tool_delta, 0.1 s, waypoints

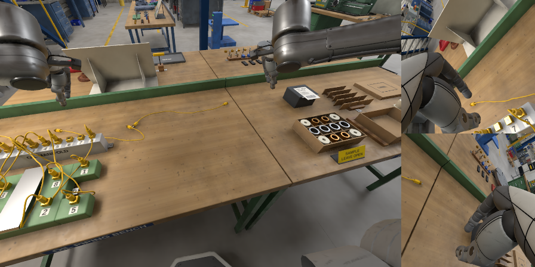R 256 285 538, 32 95 0, 1 0 100, 14, tips 15 29 134, 16 72 135, 7 47 80, -11 43 72. L -431 283 430, -30 95 -10, 32 0 -95, 15, tips 15 -29 134, 17 -73 135, 7 -47 80, -11 -43 71. Base. Head -9 46. Camera 536, 0 72 69, 100 0 0

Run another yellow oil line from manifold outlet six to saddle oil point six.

R522524507494490493501t500499500i500500500m500500500r500500499 L517489498500498501501t500500500i500500500m500500500r500500500 B500500500 E497500
